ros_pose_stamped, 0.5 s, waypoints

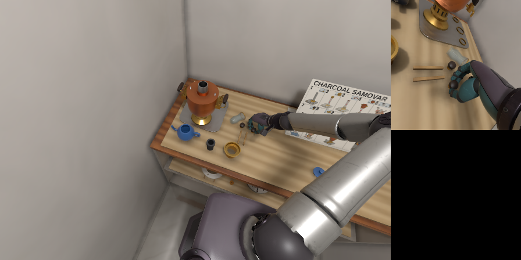R 577 61 39, 0 0 -100, 59 81 0, 20, tips 15 27 124, 24 63 125, 7 63 125, -10 40 64, -21 39 58. Base. Camera 6 177 858, 48 18 -86, 35 -94 0
pose: {position: {x: 0.5774, y: 0.0607, z: 0.0391}, orientation: {x: 0.311, y: 0.950, z: -0.001, w: 0.000}}
gripper: {position: 0.0205}
thumb: {thumb_x: 0.0149, thumb_y: 0.0272, thumb_z: 0.1240}
index: {index_x: 0.0240, index_y: 0.0625, index_z: 0.1254}
middle: {middle_x: 0.0066, middle_y: 0.0629, middle_z: 0.1250}
ring: {ring_x: -0.0098, ring_y: 0.0404, ring_z: 0.0643}
little: {little_x: -0.0211, little_y: 0.0393, little_z: 0.0582}
base: {forward: 0.0000, left: 0.0000, turn_left: 0.000}

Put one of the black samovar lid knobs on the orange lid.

pose: {position: {x: 0.5771, y: 0.0602, z: 0.0584}, orientation: {x: 0.311, y: 0.950, z: -0.001, w: 0.000}}
gripper: {position: 0.0049}
thumb: {thumb_x: 0.0167, thumb_y: 0.0424, thumb_z: 0.1200}
index: {index_x: 0.0222, index_y: 0.0536, index_z: 0.1227}
middle: {middle_x: 0.0057, middle_y: 0.0561, middle_z: 0.1220}
ring: {ring_x: -0.0096, ring_y: 0.0402, ring_z: 0.0587}
little: {little_x: -0.0205, little_y: 0.0393, little_z: 0.0537}
base: {forward: 0.0001, left: -0.0002, turn_left: 0.000}
